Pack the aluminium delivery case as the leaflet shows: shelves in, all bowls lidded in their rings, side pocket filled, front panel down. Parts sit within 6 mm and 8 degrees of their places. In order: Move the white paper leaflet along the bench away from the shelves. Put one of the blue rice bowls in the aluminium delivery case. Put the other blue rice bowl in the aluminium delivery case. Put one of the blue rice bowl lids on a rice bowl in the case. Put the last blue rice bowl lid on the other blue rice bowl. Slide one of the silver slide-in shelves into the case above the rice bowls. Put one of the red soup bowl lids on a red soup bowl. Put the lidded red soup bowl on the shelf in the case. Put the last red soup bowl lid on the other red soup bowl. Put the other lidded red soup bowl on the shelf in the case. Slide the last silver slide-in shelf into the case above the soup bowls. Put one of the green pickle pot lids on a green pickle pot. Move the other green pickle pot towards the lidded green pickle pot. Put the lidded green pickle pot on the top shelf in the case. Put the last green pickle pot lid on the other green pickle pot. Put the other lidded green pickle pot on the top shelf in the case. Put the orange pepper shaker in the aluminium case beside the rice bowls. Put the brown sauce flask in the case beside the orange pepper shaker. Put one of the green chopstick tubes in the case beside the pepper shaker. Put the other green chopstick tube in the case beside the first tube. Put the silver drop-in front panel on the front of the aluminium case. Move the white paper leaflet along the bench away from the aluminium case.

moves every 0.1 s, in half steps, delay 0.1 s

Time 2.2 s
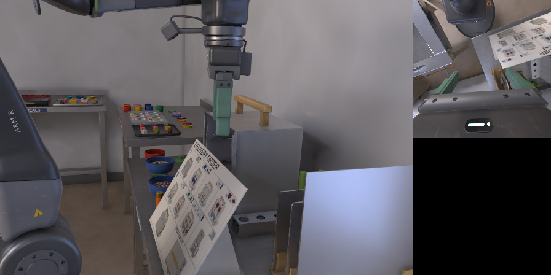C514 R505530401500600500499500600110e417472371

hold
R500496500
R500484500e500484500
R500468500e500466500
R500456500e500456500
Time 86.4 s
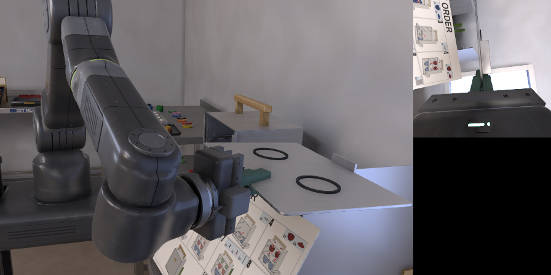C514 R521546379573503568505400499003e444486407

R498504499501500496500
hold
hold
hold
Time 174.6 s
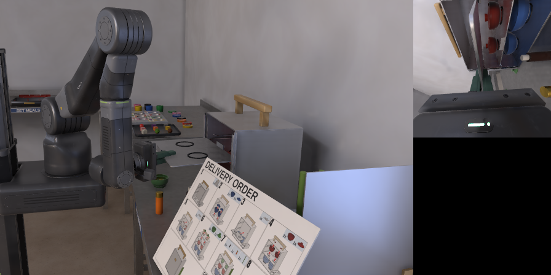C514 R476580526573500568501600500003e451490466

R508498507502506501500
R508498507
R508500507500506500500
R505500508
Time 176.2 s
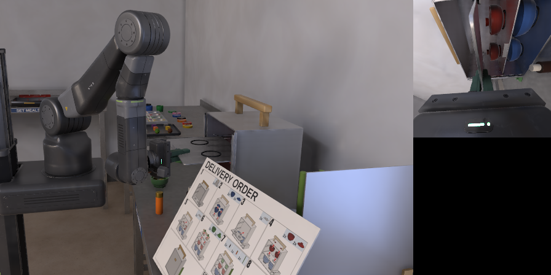C514 R488580533577499564501600501004e460490475

R554500516
R554500516
R552500515
R552500515
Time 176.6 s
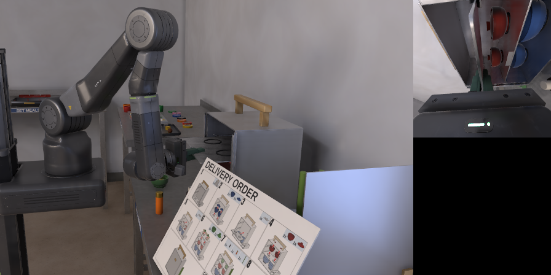C514 R500580536577499564501600501004e464488485

R553500518
R553500518
R551502517
R549502516
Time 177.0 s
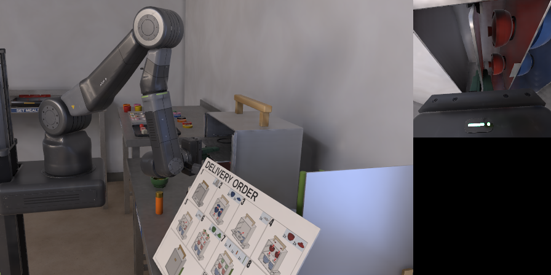C514 R511580539577499564501600500004e468486493

R548502516
R538502512
R526502510
R517502506
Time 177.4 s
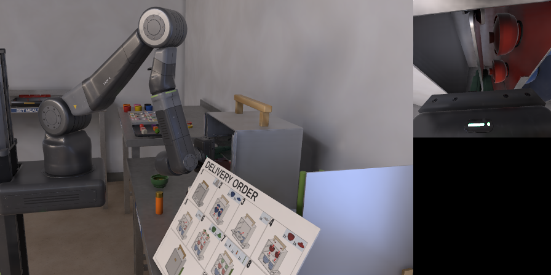C514 R521580542577500564500600500004e470486498

R515502506
R513502505
R512502507
hold
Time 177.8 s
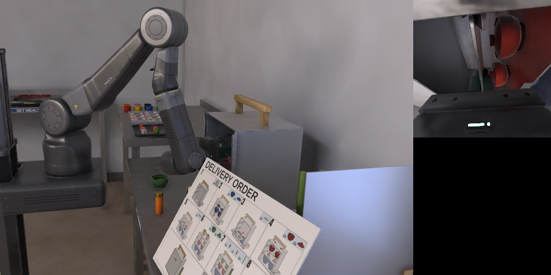C514 R524580543577500564500600500004e471486500

hold
hold
R499498502
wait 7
R497498501500500500512
hold
hold
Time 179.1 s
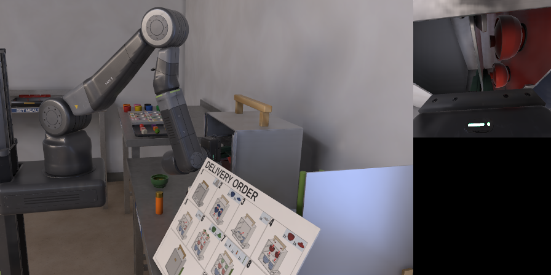C514 R525580543577500563500600500003e471486501

hold
hold
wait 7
R483500489
R466502477
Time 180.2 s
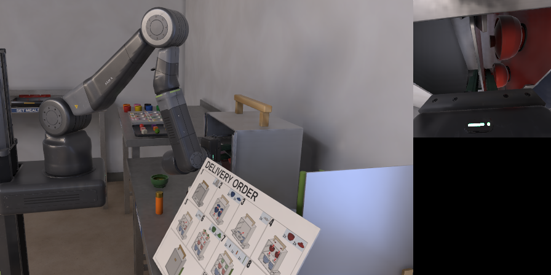C514 R525580543577500563500600500015e471486501

R458500469
R458500469
R451500467
R441500474497498497500
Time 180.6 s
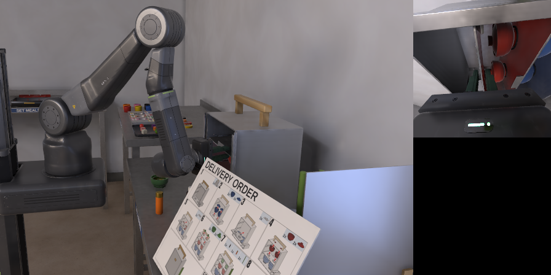C514 R517580537577500563500600500015e468486494

R437502515489488489500
R436508562483480483500
R440512591481476478500
R445514601479474477500
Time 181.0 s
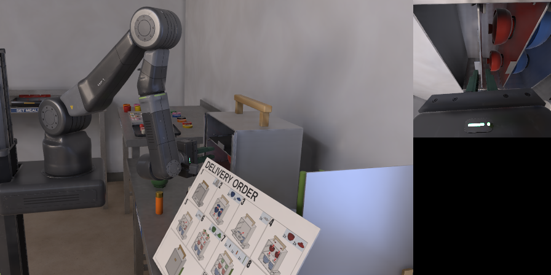C514 R504581539572500569507600493015e467488490

R448514604477472476500
R448514604477472475500
R448516604477472475500
R448516604477472475500
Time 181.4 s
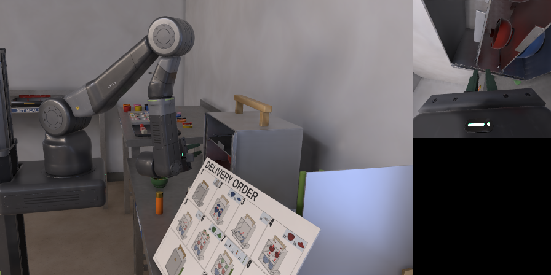C514 R493585561557500582527594480015e476492503

R448516604476472474500
R449516603476472474500
R450516601476470474500
R451516601474470473500
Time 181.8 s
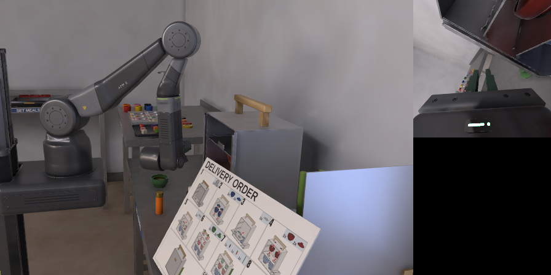C514 R482588584539507592550582473015e481493523

R455518603473468471500
R458518602471466470500
R460520600469466469500
R466522603470464467500
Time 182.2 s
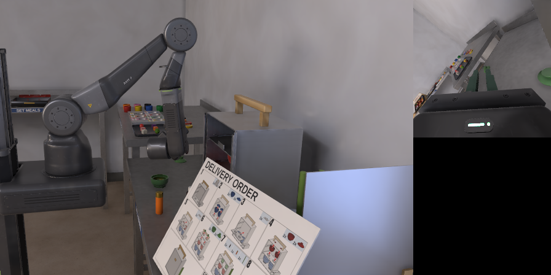C514 R473593607519520596573563473015e476488547

R472524603468462467500
R481526602466462466500
R491528599468464467500
R500532598470464467500
